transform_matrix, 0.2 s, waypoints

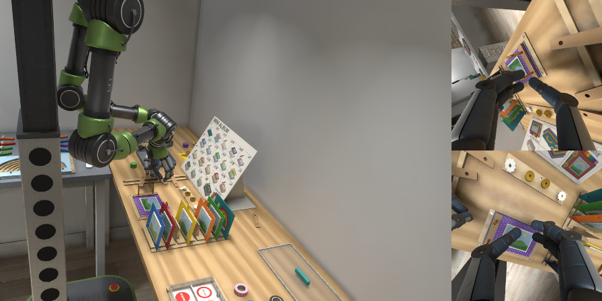R 310 -17 921, 26 -10 -96, 51 -83 23, 16, tips 0 -17 146, 12 16 146, -12 16 147. L 291 96 885, -31 -65 -70, 54 48 -69, 6, tips 0 12 145, 12 -12 147, -12 -11 147. Base. Camera -90 -1306 1629, 42 82 -39, 91 -40 12
right matrix: 0.819 0.509 0.264 0.310 0.548 -0.830 -0.099 -0.017 0.169 0.226 -0.959 0.921; gripper: 0.016; thumb: 0.000 -0.017 0.146; index: 0.012 0.016 0.146; middle: -0.012 0.016 0.147
left matrix: -0.779 0.544 -0.313 0.291 0.594 0.478 -0.647 0.096 -0.203 -0.690 -0.695 0.885; gripper: 0.006; thumb: 0.000 0.012 0.145; index: 0.012 -0.012 0.147; middle: -0.012 -0.011 0.147
base: 0.000 0.000 0.000

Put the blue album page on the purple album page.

right matrix: 0.682 0.647 0.340 0.327 0.709 -0.700 -0.090 -0.032 0.179 0.302 -0.936 0.930; thumb: 0.000 -0.017 0.145; index: 0.012 0.015 0.146
left matrix: -0.689 0.682 -0.247 0.278 0.618 0.374 -0.691 0.055 -0.379 -0.629 -0.679 0.888; gripper: 0.007; index: 0.012 -0.011 0.146
